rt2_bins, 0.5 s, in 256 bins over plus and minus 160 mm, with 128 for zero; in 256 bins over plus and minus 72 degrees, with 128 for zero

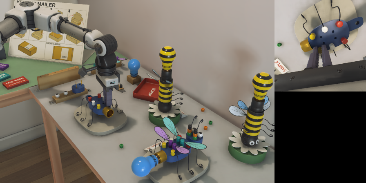R 657 -109 849, -1 -1 -100, 20 98 -1, 11. Base. Camera 134 -984 1493, 52 69 -51, 80 -60 0

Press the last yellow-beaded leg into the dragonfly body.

0 128 128 118 128 128 128 255 128 128 128
